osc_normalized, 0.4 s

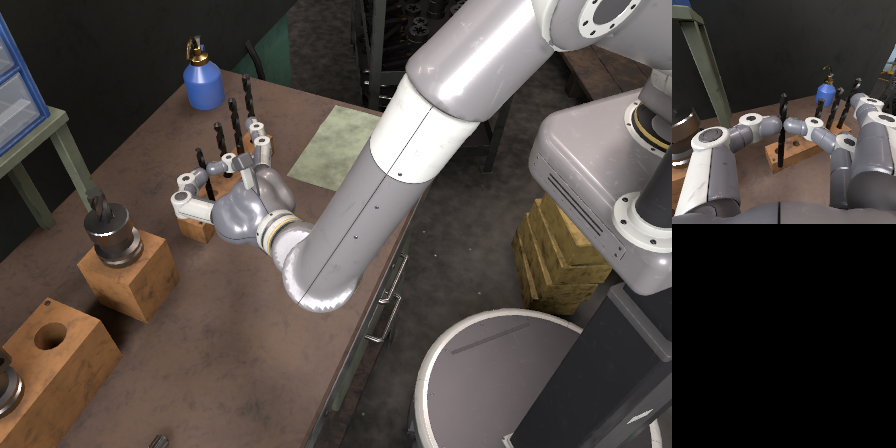R 301 623 1038, 94 33 -13, 33 -95 -3, 1, tips 0 -15 158, 30 95 176, 0 10 161, -30 95 176. Camera -320 661 1614, 60 -24 -76, -37 -93 0

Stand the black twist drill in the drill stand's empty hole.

[0.227, 0.125, -0.112, 0.021, -0.159, 0.066, 1.00, 0.000, 0.000, 0.000, 0.000, 0.000, 0.000, 0.000, 0.000, 0.000, 0.000, 0.000, 0.000]
